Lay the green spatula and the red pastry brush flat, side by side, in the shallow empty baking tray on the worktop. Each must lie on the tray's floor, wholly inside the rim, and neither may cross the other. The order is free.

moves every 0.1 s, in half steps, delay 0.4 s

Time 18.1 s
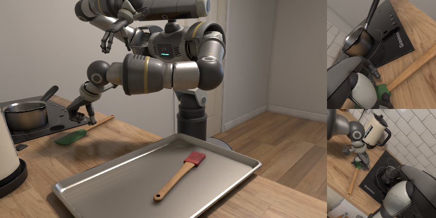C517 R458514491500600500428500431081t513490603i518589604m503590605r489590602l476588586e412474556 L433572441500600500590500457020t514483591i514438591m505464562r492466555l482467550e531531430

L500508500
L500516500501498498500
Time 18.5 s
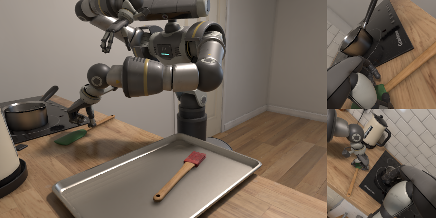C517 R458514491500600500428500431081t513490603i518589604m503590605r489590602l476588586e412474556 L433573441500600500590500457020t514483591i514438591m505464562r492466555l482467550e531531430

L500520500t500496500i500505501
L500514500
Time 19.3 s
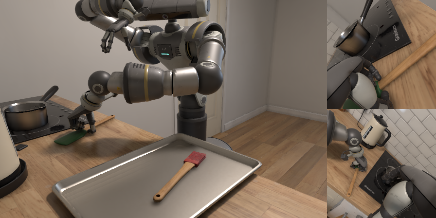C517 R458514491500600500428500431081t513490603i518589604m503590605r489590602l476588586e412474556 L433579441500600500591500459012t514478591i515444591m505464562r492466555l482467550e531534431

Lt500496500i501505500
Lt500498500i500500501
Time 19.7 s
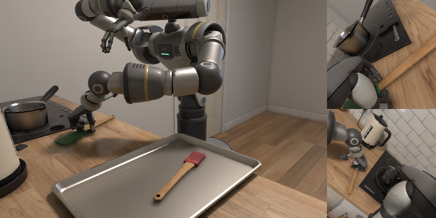C517 R458514491500600500428500431081t513490603i518589604m503590605r489590602l476588586e412474556 L433579441500600500591500459007t515476591i515449592m505464562r492466555l482467550e531534431

L500498500t503478487i505520485m500500497
L502486501t503480488i504519486m500500497l501500498
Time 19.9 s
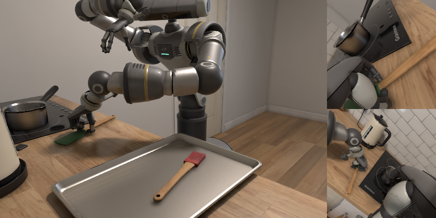C517 R458514491500600500428500431081t513490603i518589604m503590605r489590602l476588586e412474556 L433579441500600500591500459005t515475591i515450592m505464562r492466555l482467550e531534431

L500470500t503479488i504520487m500500497r500500498l500500498
L501460498m500500497r500500498
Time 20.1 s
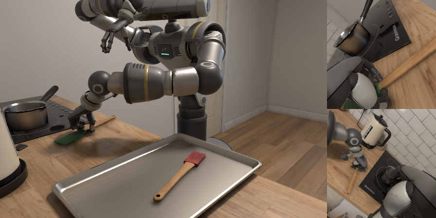C517 R458514491500600500428500431081t513490603i518589604m503590605r489590602l476588586e412474556 L433579441500600500591500459003t515473590i516451591m505464561r492466554l482467549e531534431

L500460500r500500498l500500498
L500468500t503479487i505520486m500500497r500500498
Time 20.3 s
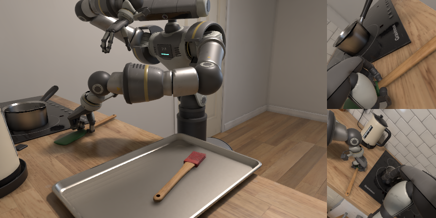C517 R458514491500600500428500431081t513490603i518589604m503590605r489590602l476588586e412474556 L433578441500600500591500458003t515473589i515451590m505464559r492466553l483467548e531534431

L500482500
Li505520485m500500498r500499498l500499498
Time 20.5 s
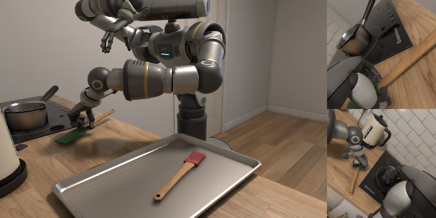C517 R458514491500600500428500431081t513490603i518589604m503590605r489590602l476588586e412474556 L433574441500600500591500459002t515473590i516451591m505464557r492466551l482467546e531532431

hold
hold
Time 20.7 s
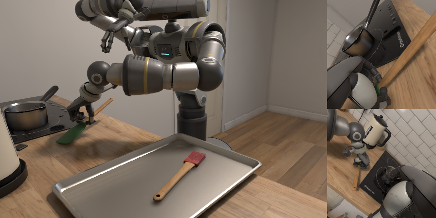C517 R458514491500600500428500431081t513490603i518589604m503590605r489590602l476588586e412474556 L433570441500600500591500459002t515472590i515451591m505464556r492466550l482467545e531530430

L500514500m500499499r500499499l500499499
L500528500e500506500
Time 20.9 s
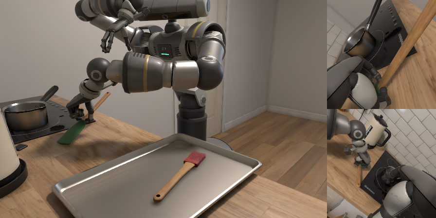C517 R458514491500600500428500431081t513490603i518589604m503590605r489590602l476588586e412474556 L434569441500600500591500459002t515472590i515451591m506464554r492466549l482466544e531530430

L500536500
L498534499
L500530500m500499499r499499499
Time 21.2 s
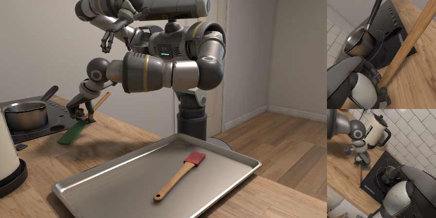C517 R458514491500600500428500431081t513490603i518589604m503590605r489590602l476588586e412474556 L433570441500600500591500459002t515472590i515451591m506464554r492465548l482466543e531531430

L500520500t502484491i504516489
L500512500t500494497i501506497m500501500r501500500
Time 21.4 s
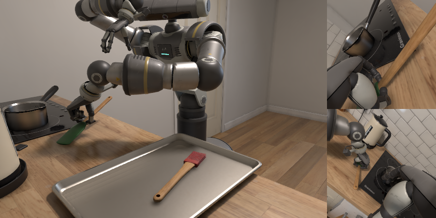C517 R458514491500600500428500431081t513490603i518589604m503590605r489590602l476588586e412474556 L434573441500600500591500458003t515472590i515451591m505463553r492465548l482465543e531531430

Lt500501500i500501500m500501501r501501501
Li500499500
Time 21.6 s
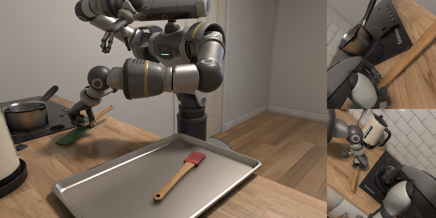C517 R458514491500600500428500431081t513490603i518589604m503590605r489590602l476588586e412474556 L433577441500600500591500458003t515472590i515451591m505463553r492465548l482465543e531533431

hold
Lt500500499i500499500
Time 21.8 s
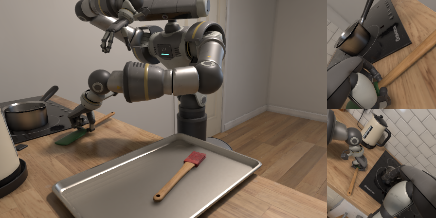C517 R458514491500600500428500431081t513490603i518589604m503590605r489590602l476588586e412474556 L433579441500600500591500458004t515473590i515451591m505462552r491464547l482465543e531534431

Lt500503500i500497500
Lt500507501i499492500m500500502r500500502l500501502
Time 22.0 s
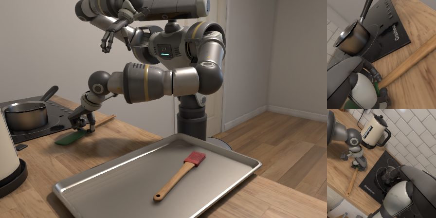C517 R458514491500600500428500431081t513490603i518589604m503590605r489590602l476588586e412474556 L433579441500600500591500458005t514474591i515450592m505463553r492465548l482465543e531534431

Lt500508501i499491500m500500505r500502503l500501503
L500500500t499506500i498492500m500500505r499501505l501502503
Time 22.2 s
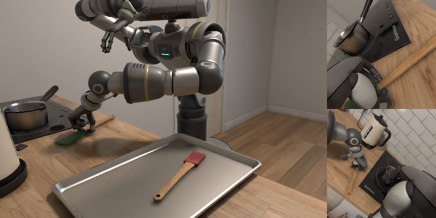C517 R458514491500600500428500431081t513490603i518589604m503590605r489590602l476588586e412474556 L433579441500600500591500459006t515474590i515449591m505463553r492465548l482465543e531534431

Lt499504500m500500505l500501504
L497500495t499500500i500499501m500500505r499500504l500501505
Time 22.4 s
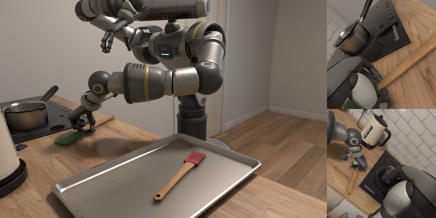C517 R458514491500600500428500431081t513490603i518589604m503590605r489590602l476588586e412474556 L433579441500600500591500458008t515476590i515448591m505463553r492465548l482465543e531534431

L493500489t500496499i500504499m500500503l500500503
L495504488t501486496i502512496m500500499r500499500l501500500
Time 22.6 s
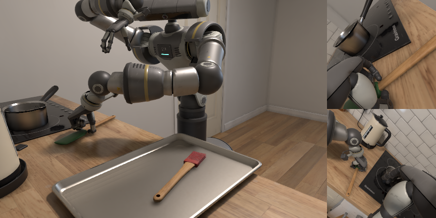C517 R458514491500600500428500431081t513490603i518589604m503590605r489590602l476588586e412474556 L433579441500600500591500458016t514481591i514442591m505463557r492466550l482466545e531534431

L496506489t502479492i503519491m500500497r500500497l501500498
Lt503479491i504518490
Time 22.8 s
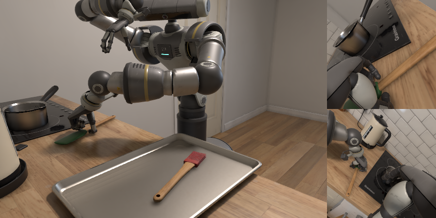C517 R458514491500600500428500431081t513490603i518589604m503590605r489590602l476588586e412474556 L433579441500600500591500458019t514483590i514440591m505463560r492466553l482467548e531534431

Lt502486495i503512495m500500497r500500498l501500498
Lt502490497i502510497r500500498l501500498
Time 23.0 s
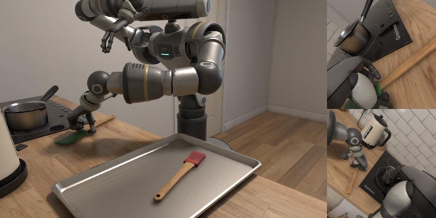C517 R458514491500600500428500431081t513490603i518589604m503590605r489590602l476588586e412474556 L433579439500600500591500458015t514480590i514442590m505463562r491466555l482467550e530534431

Lt501495499i501506499m500500497r500500498
Lt500496498i501505498r500500498l500500498
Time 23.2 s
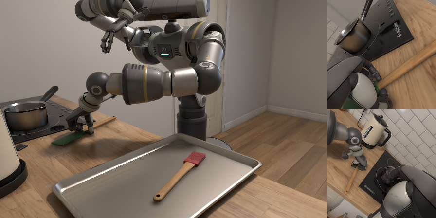C517 R458514491500600500428500431081t513490603i518589604m503590605r489590602l476588586e412474556 L432579438500600500591500459003t514472587i515449588m506463559r491466553l482467548e530534431

Lt500495497i501507497m500500498r500500498l500500498
Lt501492496i502509496m500500498r500499498
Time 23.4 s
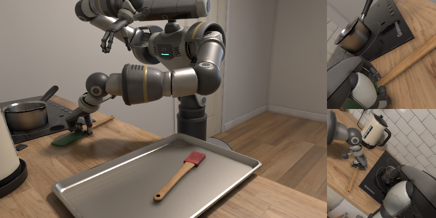C517 R458514491500600500428500431081t513490603i518589604m503590605r489590602l476588586e412474556 L432579438500600500591500459002t515471588i515449588m506463558r492466552l483467547e530534431

Lt501489495i502510495m500500498r500499498l500499499
Lt502487493i502512493m500499498l500499499
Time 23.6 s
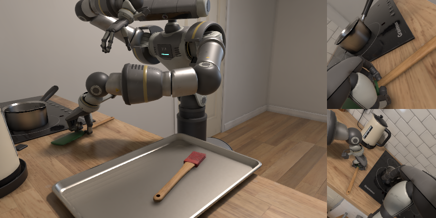C517 R458514491500600500428500431081t513490603i518589604m503590605r489590602l476588586e412474556 L432579438500600500591500459003t515472589i516449590m506463556r492466551l483467546e530534431

Lt502485492i502514492r500499499
L500494500i502513493r500499499l500499499
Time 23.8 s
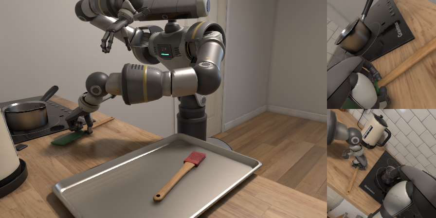C517 R458514491500600500428500431081t513490603i518589604m503590605r489590602l476588586e412474556 L432579438500600500591500459003t515472589i516449589m506463555r492466549l482467545e530534431

L500484500t502491496i502509496m500499499r500499499
L500470500t501496498i501505498r500499499l500499499
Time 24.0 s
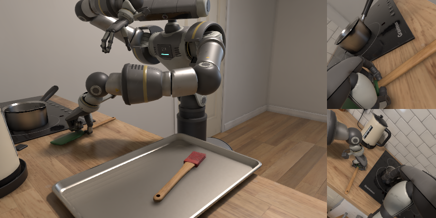C517 R458514491500600500428500431081t513490603i518589604m503590605r489590602l476588586e412474556 L432579438500600500591500459003t514472589i516449589m506463554r492466548l482467544e530534431

L500464500
L500462500t501494497i501506497
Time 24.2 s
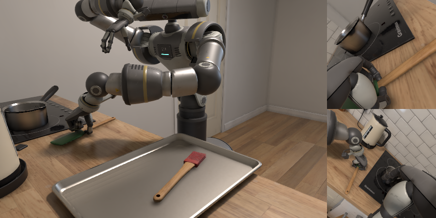C517 R458514491500600500428500431081t513490603i518589604m503590605r489590602l476588586e412474556 L432579438500600500591500458003t514471588i515450589m506462553r492465548l482466544e530534431

L500466500t501490496i501508496m500501500
L500480500t501488494i502510494
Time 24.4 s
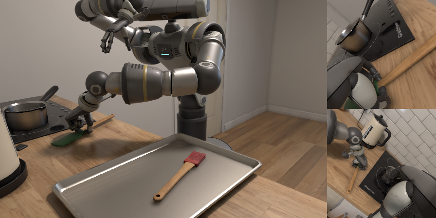C517 R458514491500600500428500431081t513490603i518589604m503590605r489590602l476588586e412474556 L432577438500600500591500458004t515472589i516449589m506462552r492465547l482465543e530533431

L500494500t501486493i502512493
Lt502485492i503514492
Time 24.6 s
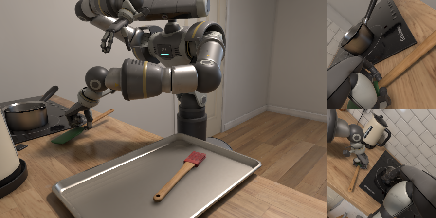C517 R458514491500600500428500431081t513490603i518589604m503590605r489590602l476588586e412474556 L432573438500600500591500458005t515473589i516449589m506461552r492464547l482465542e530531431

Lt503483491i502515490
L501498498
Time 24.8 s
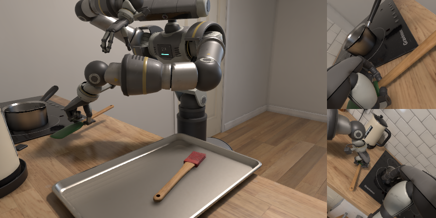C517 R458514491500600500428500431081t513490603i518589604m503590605r489590602l476588586e412474556 L432570438500600500591500458004t515472589i515449589m506462552r492464547l482465542e530530430

L506490492t503479488i504519488
L513482485t503479488
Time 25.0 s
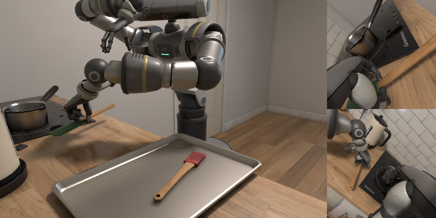C517 R458514491500600500428500431081t513490603i518589604m503590605r489590602l476588586e412474556 L432570438500600500591500459003t514471588i518450589m506462552r492464547l482465542e530530430

L523472473e522480492
L536466460
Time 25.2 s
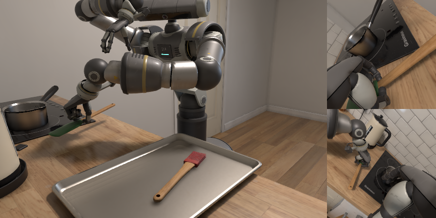C517 R458514491500600500428500431081t513490603i518589604m503590605r489590602l476588586e412474556 L432570438500600500591500458003t514471589i515450589m506462552r492464547l482465542e530530430

L551468443
L561474431
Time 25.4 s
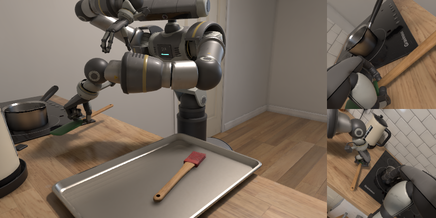C517 R458514491500600500428500431081t513490603i518589604m503590605r489590602l476588586e412474556 L433568437500600500591500458002t514471589i515450590m506462552r492464547l482465542e531530430

L569484422
L573494420
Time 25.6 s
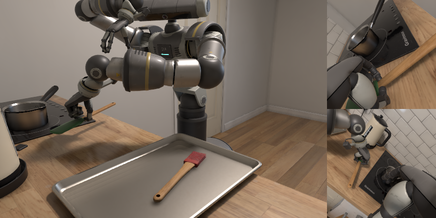C517 R458514491500600500428500431081t513490603i518589604m503590605r489590602l476588586e412474556 L436565434500600500591500459002t514471589i516450590m506462552r492464547l482465542e535527429

L574500419e548492499
L573500417e541490501
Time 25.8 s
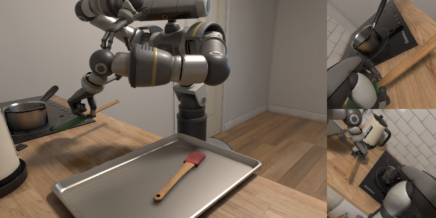C517 R458514491500600500428500431081t513490603i518589604m503590605r489590602l476588586e412474556 L442562428500600500591500459002t514471589i516450590m506462552r492464547l482465542e540526428

L573498417e534492500
L573500417e526496501
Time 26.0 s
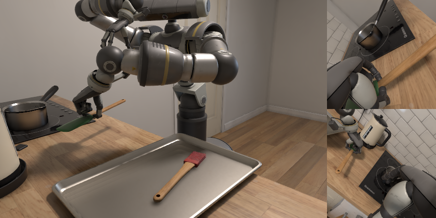C517 R458514491500600500428500431081t513490603i518589604m503590605r489590602l476588586e412474556 L450560419500600500591500459002t514471589i516450590m506462552r492464547l482465542e545526428

L574502416t503484491i503517490e520496501
L574500419t503488494i502513493r499499499e510494501
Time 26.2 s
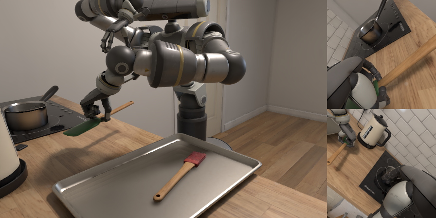C517 R458514491500600500428500431081t513490603i518589604m503590605r489590602l476588586e412474556 L458560410500600500591500459002t514471589i516450590m506462552r492464547l482465542e550525428

L574504419t503486493i503515492e503496500
L569516422t503483491i503517489e491498498
